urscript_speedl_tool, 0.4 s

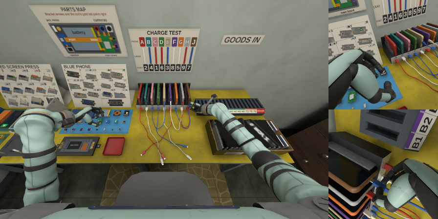R 159 556 479, -84 1 54, 10 98 14, 3, tips 16 27 90, 15 48 91, 5 38 52. L -286 430 279, 57 82 3, 5 0 -100, 14, tips 14 -21 91, 14 -58 91, 6 -37 62. Base. Head 0 49. Camera 1442, 0 79 62, 100 0 0

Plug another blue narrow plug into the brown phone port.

speedl(in_tool([0.001, 0.002, 0.009, 0.00, 0.00, 0.00]), a=5) # right
rq_move(255) # right
set_thumb([0.000, 0.000, 0.000]) # right
set_index([0.000, 0.000, 0.000]) # right
set_middle([0.000, 0.000, 0.003]) # right
speedl(in_tool([0.000, 0.000, 0.000, 0.00, 0.00, 0.00]), a=5) # left
rq_move(209) # left
set_thumb([0.000, 0.000, 0.000]) # left
set_index([0.000, 0.000, 0.000]) # left
set_middle([0.000, 0.000, 0.000]) # left
set_base([0.000, 0.000, 0.000])
set_head([0.00, 0.00])
